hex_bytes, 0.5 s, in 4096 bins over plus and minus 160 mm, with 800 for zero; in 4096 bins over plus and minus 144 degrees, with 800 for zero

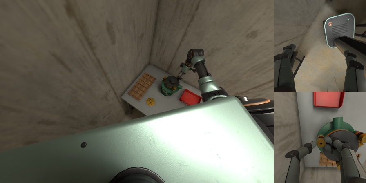R 375 664 474, 0 100 0, -51 0 -86, 20, tips 0 -19 145, 12 19 147, -12 19 147. L -273 813 -107, 0 100 0, 100 0 -4, 126, tips 0 75 146, 12 -74 147, -12 -74 147. Base. Camera 867, 0 90 44, 100 0 0

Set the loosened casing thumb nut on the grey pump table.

81180C80B8027FFB5CC4A8007CF800800827803800829802800800800800800800000800800800800800800800800800800800800
